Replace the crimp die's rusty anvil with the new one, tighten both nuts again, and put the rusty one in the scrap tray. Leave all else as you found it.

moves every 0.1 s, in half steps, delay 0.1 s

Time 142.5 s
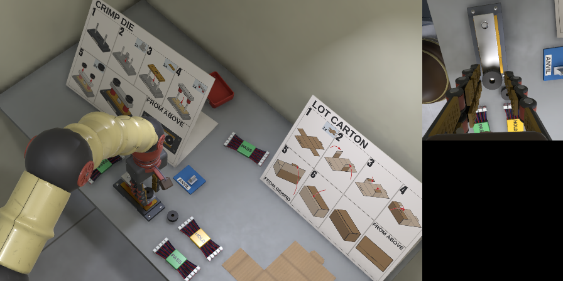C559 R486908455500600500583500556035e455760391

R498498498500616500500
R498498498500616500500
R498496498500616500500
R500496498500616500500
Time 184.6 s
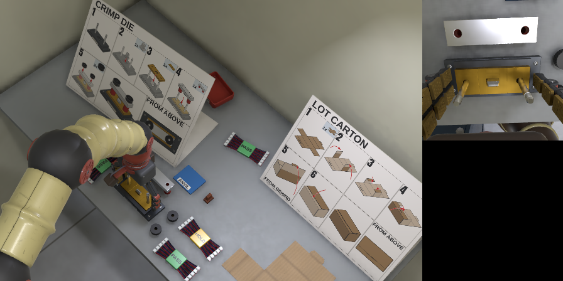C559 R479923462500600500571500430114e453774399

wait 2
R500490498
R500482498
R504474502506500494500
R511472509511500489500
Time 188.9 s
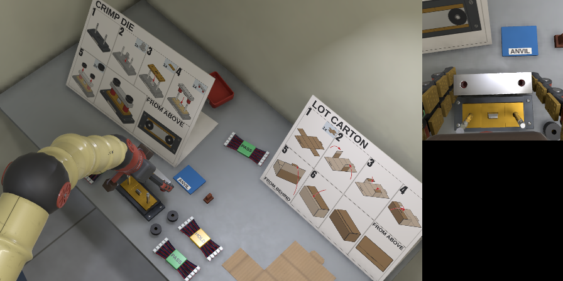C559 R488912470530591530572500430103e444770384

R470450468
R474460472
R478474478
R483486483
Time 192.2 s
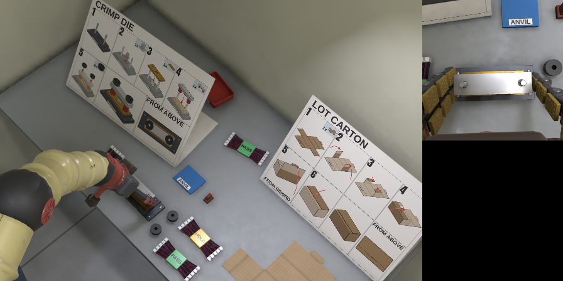C559 R479916462530591530571500430103e439772378

R500498498500500500512
hold
hold
hold
hold
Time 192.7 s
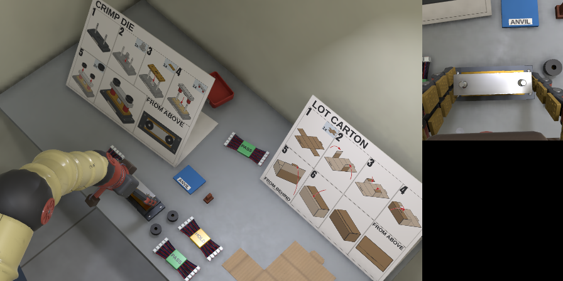C559 R479916462530591530571500430105e439772378

hold
hold
hold
R500490498
R500482498
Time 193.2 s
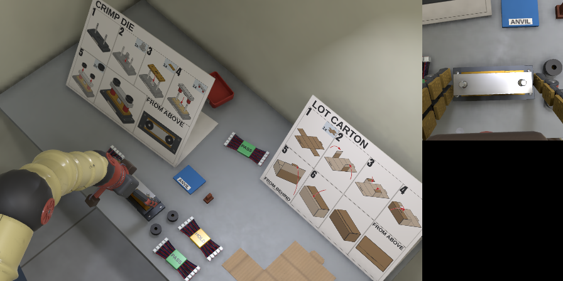C559 R479917462530591530571500430115e439772378

R500472498
R500468494
R505464490496494502500
R509466483490484501483
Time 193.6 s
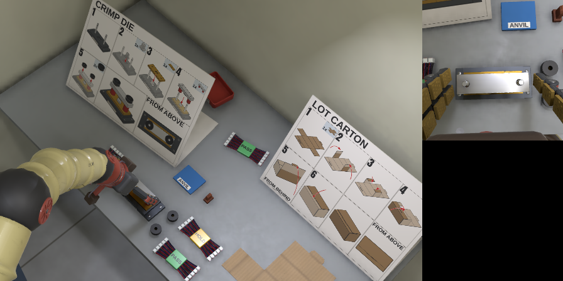C559 R479912462530590531572500430115e438769376

R516476473484476503500
R519486463480470503466
R521492457478466502500
R523496456478466504460
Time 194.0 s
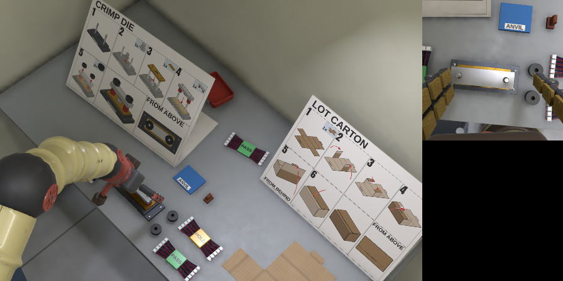C559 R482907457524594526582495443114e442759380

R523498456480466505460
R523500458479466507460
R521502457481464507460
R521506459481464507460
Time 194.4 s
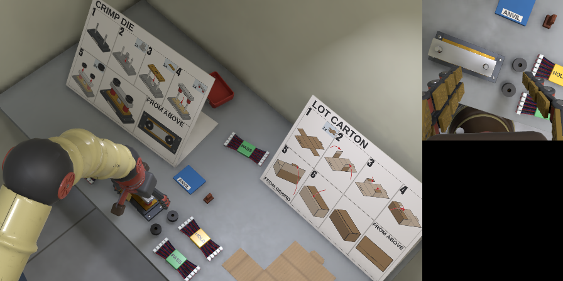C559 R486907448516597517594491466084e449753382

R519516457481462509467
R521522461483460509500
R516530467485462509500
R510530479487466509500
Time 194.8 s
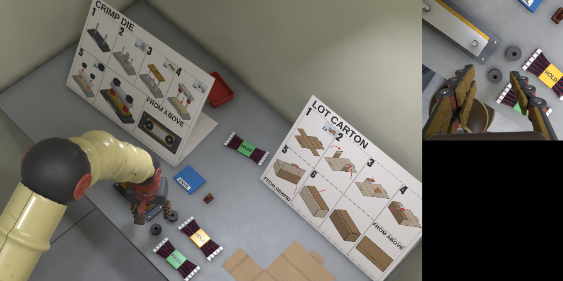C559 R491910440506600507600494494047e456755384

R503524488489476507500
R500516494494484506500
R498506498498492502500
hold
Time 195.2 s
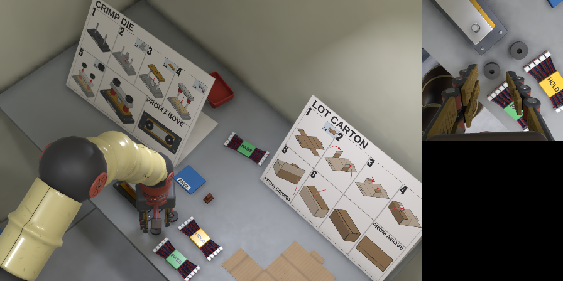C559 R492916437500600500599500513042e461760387

hold
hold
R500508498
R500518498
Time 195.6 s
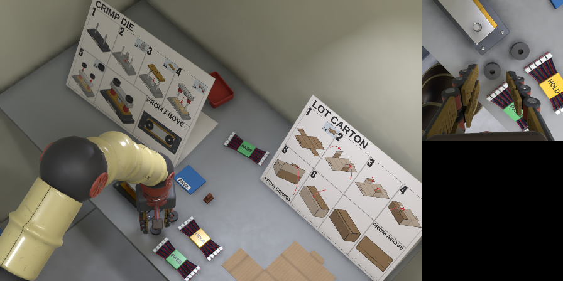C559 R492916437500600500599500514042e461760387

R498526498
R498526498
R498524498
R500518500500500500474
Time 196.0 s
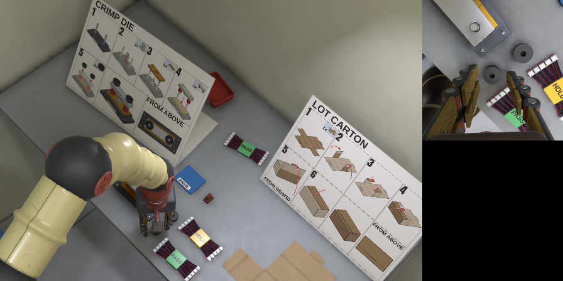C559 R492922437500600500599500514042e462763390

R500512500
R498508498
hold
hold
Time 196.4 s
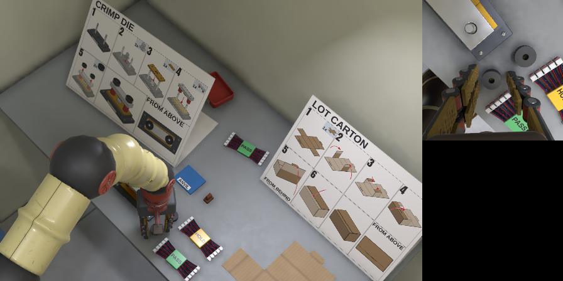C559 R492925437500600500599501514042e464766392

hold
hold
R500498500
hold
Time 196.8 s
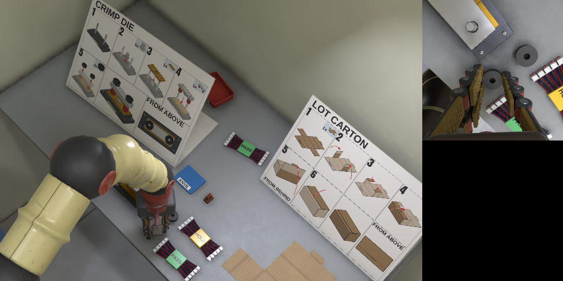C559 R492926437500600500599500514027e464766392

hold
hold
hold
R498490498500498498500
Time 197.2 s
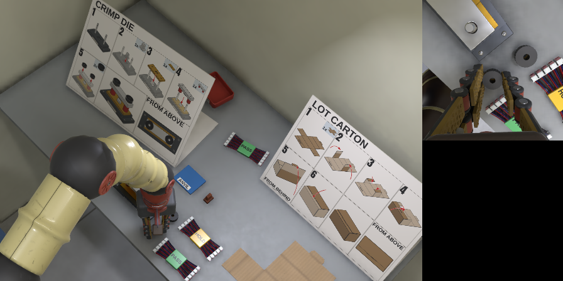C559 R492926437500600500599500514026e464766392

R498482498500494498500
R498470500500480500500
R498460504500464500500
R495452512500450500500
